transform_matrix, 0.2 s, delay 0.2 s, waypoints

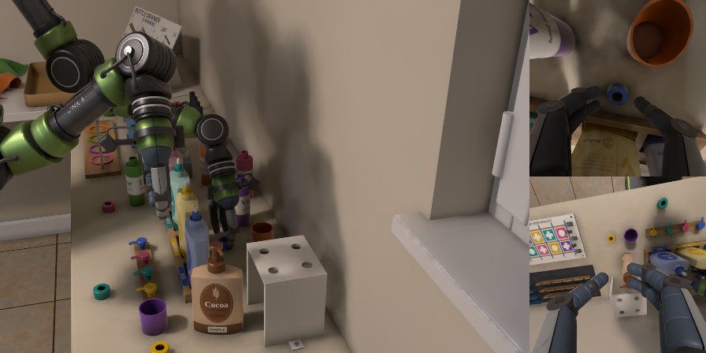R 365 -385 301, 1 -1 -100, 6 100 -1, 26, tips 0 -22 146, 12 21 146, -12 21 147. L 534 -93 37, -1 2 -100, 12 -99 -2, 46, tips 0 32 146, 12 -31 146, -12 -31 147. Base. Camera 281 -1305 812, 25 86 -45, 96 -27 0
right matrix: -0.998 0.061 0.009 0.365 0.061 0.998 -0.008 -0.385 -0.010 -0.008 -1.000 0.301; gripper: 0.026; thumb: 0.000 -0.022 0.146; index: 0.012 0.021 0.146; middle: -0.012 0.021 0.147
left matrix: 0.992 0.123 -0.008 0.534 0.123 -0.992 0.021 -0.093 -0.005 -0.021 -1.000 0.037; gripper: 0.046; thumb: 0.000 0.032 0.146; index: 0.012 -0.031 0.146; middle: -0.012 -0.031 0.147
base: 0.000 0.000 0.000

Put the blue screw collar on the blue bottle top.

right matrix: -0.998 0.061 0.009 0.365 0.061 0.998 -0.008 -0.385 -0.010 -0.007 -1.000 0.300; middle: -0.012 0.023 0.147
left matrix: 0.992 0.127 -0.006 0.535 0.127 -0.992 0.018 -0.094 -0.004 -0.018 -1.000 0.019; gripper: 0.041; thumb: 0.000 0.030 0.146; index: 0.012 -0.030 0.146; middle: -0.012 -0.031 0.146
